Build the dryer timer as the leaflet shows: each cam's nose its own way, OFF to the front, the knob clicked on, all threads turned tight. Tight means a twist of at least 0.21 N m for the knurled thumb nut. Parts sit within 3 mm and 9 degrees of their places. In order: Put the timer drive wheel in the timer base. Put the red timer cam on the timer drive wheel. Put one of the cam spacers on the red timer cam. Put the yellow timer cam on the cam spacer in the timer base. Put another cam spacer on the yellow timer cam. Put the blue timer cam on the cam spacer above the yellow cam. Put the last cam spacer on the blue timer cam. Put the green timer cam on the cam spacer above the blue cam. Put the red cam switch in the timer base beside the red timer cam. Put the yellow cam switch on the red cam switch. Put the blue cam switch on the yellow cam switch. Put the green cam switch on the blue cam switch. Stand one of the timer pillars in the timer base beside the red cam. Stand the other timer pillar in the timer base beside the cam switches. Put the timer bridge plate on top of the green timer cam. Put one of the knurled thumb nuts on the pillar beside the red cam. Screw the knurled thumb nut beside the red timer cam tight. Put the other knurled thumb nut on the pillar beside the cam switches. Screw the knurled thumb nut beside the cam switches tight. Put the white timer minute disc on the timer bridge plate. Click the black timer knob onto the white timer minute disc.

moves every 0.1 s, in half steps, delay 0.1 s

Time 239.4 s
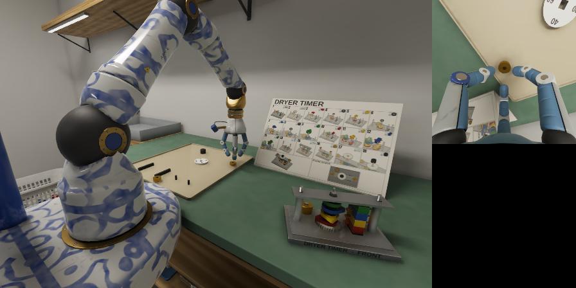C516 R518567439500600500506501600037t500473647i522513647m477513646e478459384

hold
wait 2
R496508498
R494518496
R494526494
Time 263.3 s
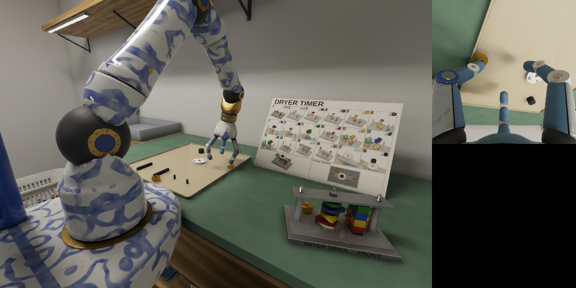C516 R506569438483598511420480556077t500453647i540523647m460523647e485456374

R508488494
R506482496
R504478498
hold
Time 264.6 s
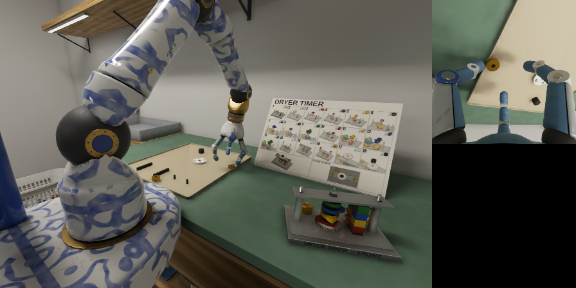C516 R512568433483598511420480556077t500453647i540523647m460523647e488456372

R488512508
R484504510
R484498510
R484498510
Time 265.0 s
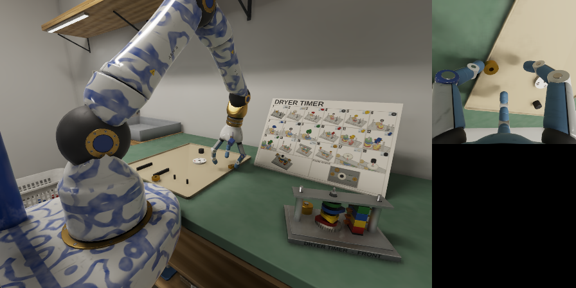C516 R510571435483598511420480556077t500453647i540523647m460523647e488457374

R484504510
R486508508t500501499
R486510510
R486510510t500505500
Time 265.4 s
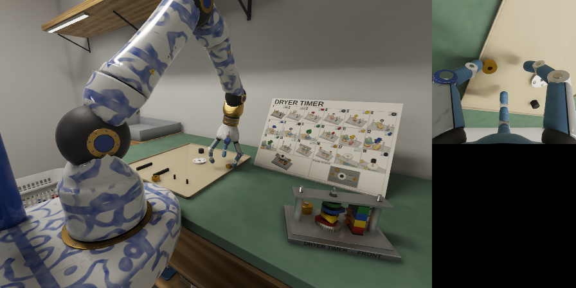C516 R507571437485598511420481557080t500449646i540523647m460523647e486457375

R492506504t500508500
R498498500t500511500
R500484500t500512500
R502468498t500508500
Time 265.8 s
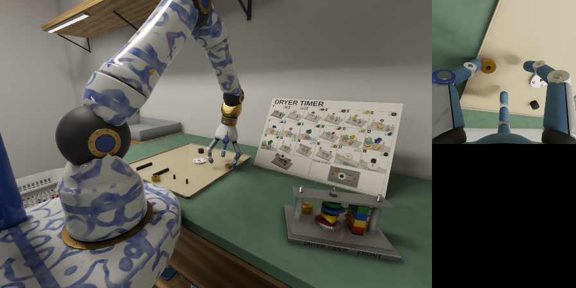C516 R506571437485598510420482557078t500452646i540523647m460523647e486457375

R504466496t500501500
R502476498t500497500
R500486500t500495500
hold
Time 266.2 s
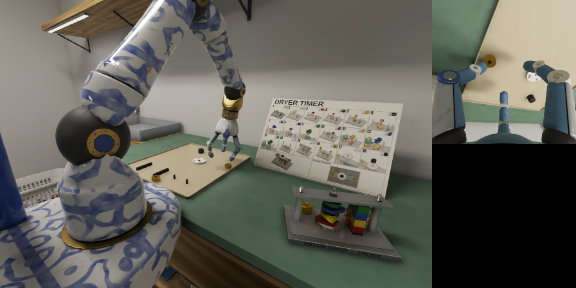C516 R506565437484598511420480556074t500457646i540523647m460523647e484455373

hold
hold
R502496500498504500500
R502492498496512500500t500503500i498498500m502499500
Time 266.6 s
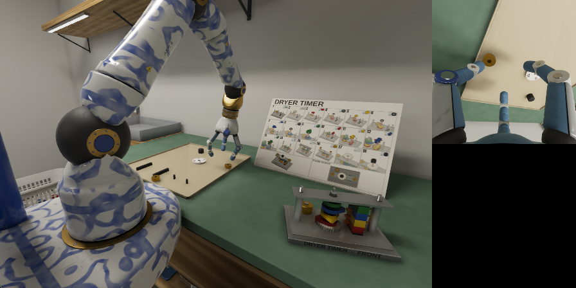C516 R506564437484598511420480557077t500454646i540523647m460523647e484454372

R504496496494528498500t500508500i493496500m507496500
R508504494490546496500t500512500i490494500m510494500
R512508492486562496500t500512500i490494500m510494500
R512508490484574494500t500512500i490494500m510494500
